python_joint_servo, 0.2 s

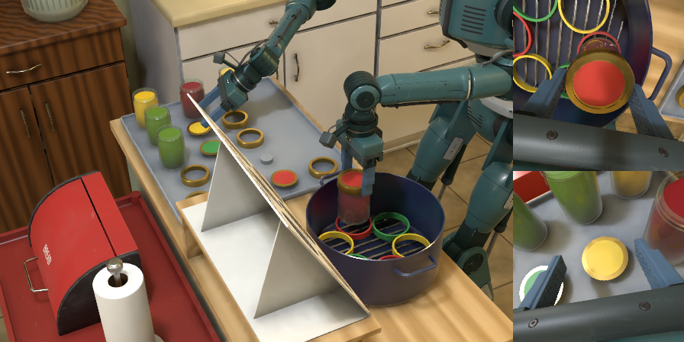R joints 79 21 -96 57 36 -54 -103, 738 -206 65, 74 -23 -64, -29 -96 1, 80. L joints 98 38 -98 57 -84 90 -161, 601 325 162, 2 1 -100, -1 -100 -1, 71. Torso joints 432. Base. Camera 1271 1411 1141, -31 -74 -60, -91 41 -5
right.servo_j([1.383, 0.361, -1.671, 0.999, 0.627, -0.950, -1.800])
right.gripper.move(0.080)
left.servo_j([1.718, 0.655, -1.713, 0.994, -1.459, 1.569, -2.816])
left.gripper.move(0.071)
torso.move(0.432)
base.move(0.000, 0.000, 0.000)

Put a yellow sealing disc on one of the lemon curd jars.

right.servo_j([1.375, 0.348, -1.671, 0.970, 0.627, -0.933, -1.807])
left.servo_j([1.712, 0.656, -1.714, 0.995, -1.462, 1.563, -2.816])
left.gripper.move(0.058)
